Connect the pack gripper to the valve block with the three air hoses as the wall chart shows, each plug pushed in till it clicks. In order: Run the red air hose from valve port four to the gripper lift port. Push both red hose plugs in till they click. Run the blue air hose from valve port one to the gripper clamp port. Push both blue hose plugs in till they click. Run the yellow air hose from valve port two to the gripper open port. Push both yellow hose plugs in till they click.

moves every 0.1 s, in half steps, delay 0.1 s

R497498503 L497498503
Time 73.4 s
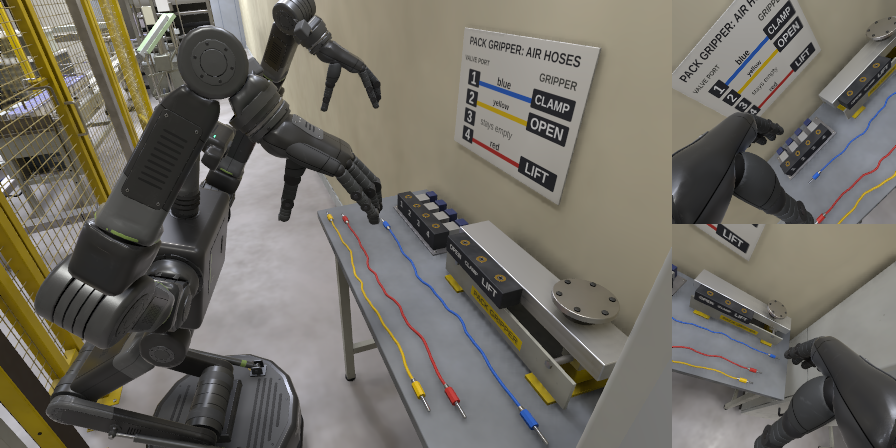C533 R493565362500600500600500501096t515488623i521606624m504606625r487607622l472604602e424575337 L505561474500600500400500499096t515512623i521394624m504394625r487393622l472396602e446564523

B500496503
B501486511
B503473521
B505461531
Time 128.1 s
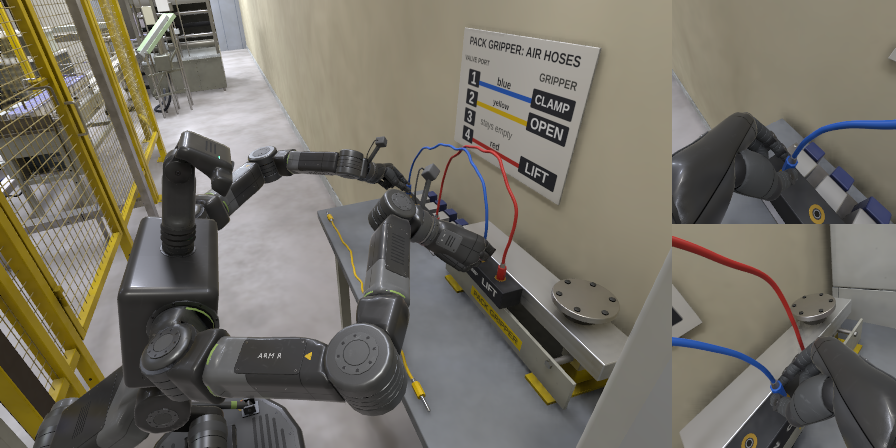C533 R568623412559563551563502423001t516535624i516559625m506545562r490543556l478542551e503612334 L546639516573566484482497402001t516464624i516441626m507455563r490457556l478458551e437619535

Rt501514495i502486495 Lt503483494i503517494
Rt500499500i499500500 Lt500499500i501500500
Ri500501500 Lt500501500i501499500
Rt500498500i500501500 Lt500501500i500498500
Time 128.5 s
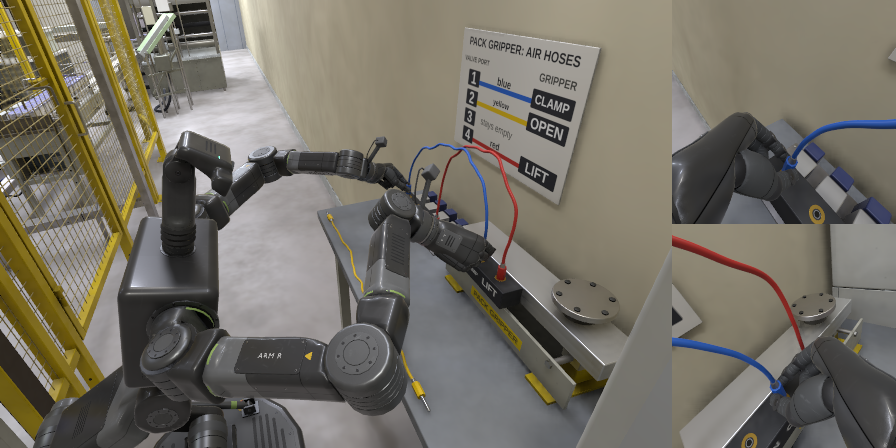C533 R568623412559563551563502423003t516535624i516559625m506545562r490543556l478542551e503612334 L546639516573566485482497402002t517465625i516440626m507455563r490457556l478458551e437619535

Rt500499500i500502500 Lt500501499i500498499
Rt500498500 Lt499502500i499498500
Ri500502500 Lt499505499i499495499m500502503r500501504l500501503
Ri500500499 Lt499505500i499497500m500501503
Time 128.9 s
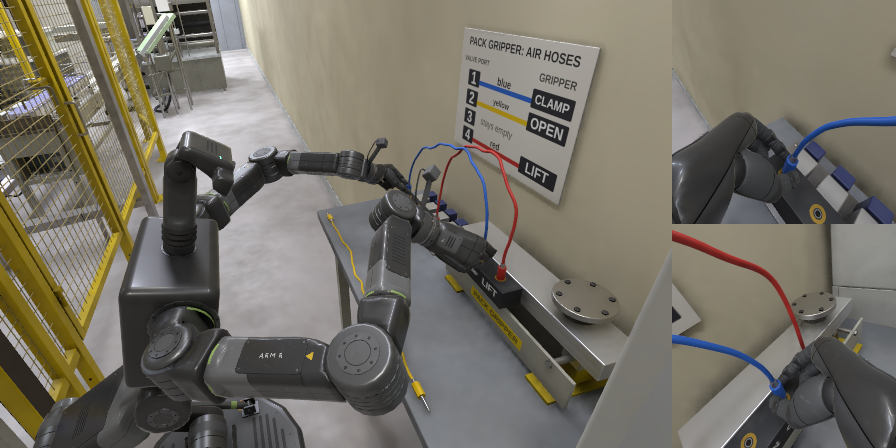C533 R568623412559563550563502423006t516532624i516562625m506545562r490543556l478542551e503612334 L546640516573567484482497402006t517467625i516438626m507455563r490457556l478458551e437620535

Rt500498500i500501500m500499504r500498504l501499503 Lt499503500m500501508r500502507l501502506
Ri499501500m500499506r500499504 Lm500499505l500501503
R499492498498500501500t499498500i499502501m500500506r500498507l501498506 L499492498i500501500m500500503r500500504l500500503
R500480500496500502500m500500504r500500504l500499504 L501480497504500500500m499500502r500500502l500500502
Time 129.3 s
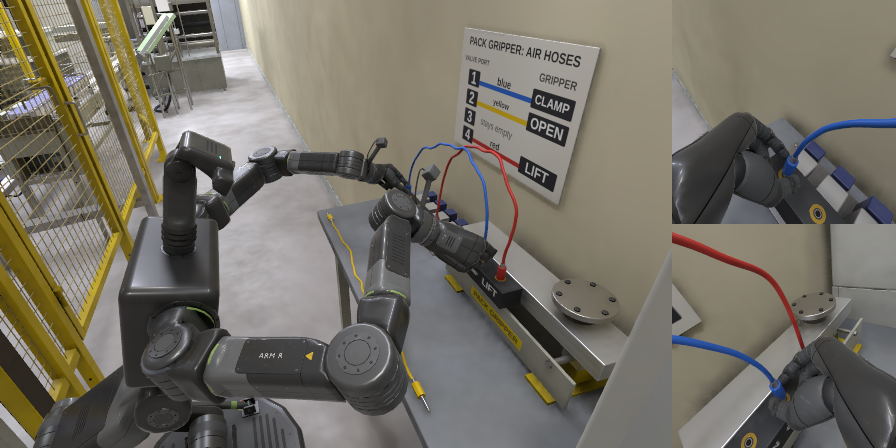C533 R568623412559563550563502423008t516530624i516563625m506544566r490542559l478541553e503612334 L546639516573567484482497402011t515472625i515434626m507456569r490459562l478460556e437620535

R500470500495498502500r500500504l500500503 L501470497r500500502
R498468501493498503500m500500502r500500502l500500502 L501466497506498499500m500500502
R497474499m500500502r500500502 L499474498m500500502r500500502l501500501
R498486501496500502500m500500502 Lm500500502
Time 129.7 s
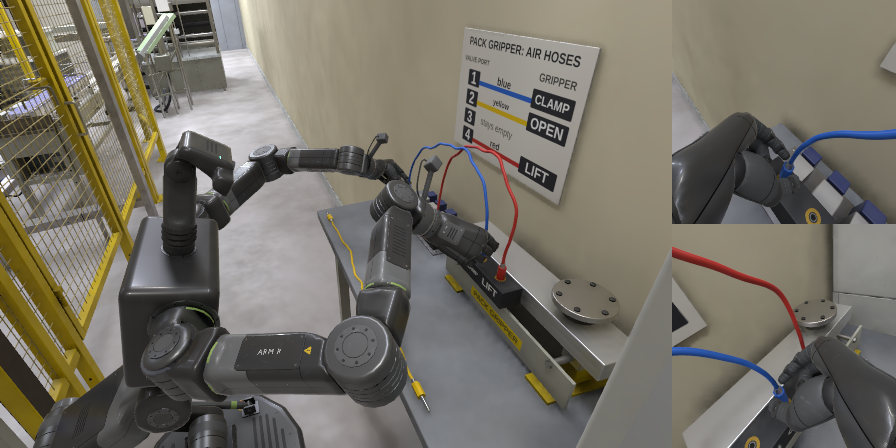C533 R568619412557566548564501423010t515529624i515565625m506544569r490541564l478540557e502609336 L546635516573567486482499402011t515472625i515435626m506456571r490459565l478460558e438618534

Rm500500502r500500501l501500501 L499496498m500500502
Rm500500502r500499501 Lm500500502l500501501
Rm500500502 Lr500501500
Rm500500502r500499501l500499501
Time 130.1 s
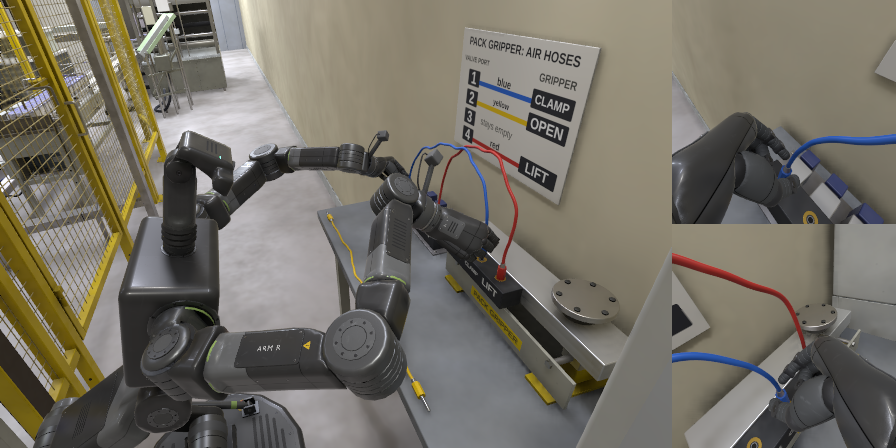C533 R568617412557567547564500423010t515529624i515565625m507543572r490541565l479540559e502608337 L547633516573567487483500402011t515472625i515435626m506457574r490459566l479461559e439617533

hold
Rt500504500i500495500 Lt500494500i501507500
hold
Ri500495500 Li501507500
Rt500504500i501494500 Lt500495500i500507500
